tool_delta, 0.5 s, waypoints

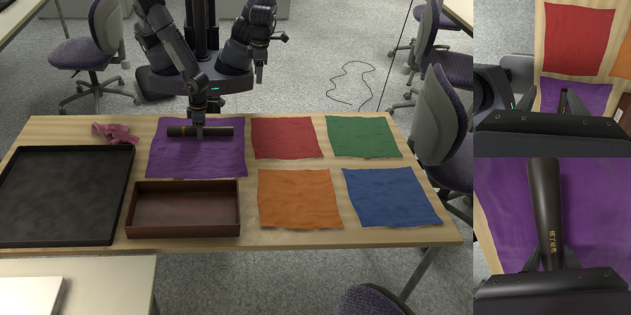R -133 906 1151, 0 100 0, 4 0 -100, 43. L 89 697 1231, 0 100 0, 4 0 -100, 61. Base. Camera 927, 1 67 74, 100 -1 0

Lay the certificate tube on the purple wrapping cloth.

R500500502500500500496 L500500500500500500500 B501500500
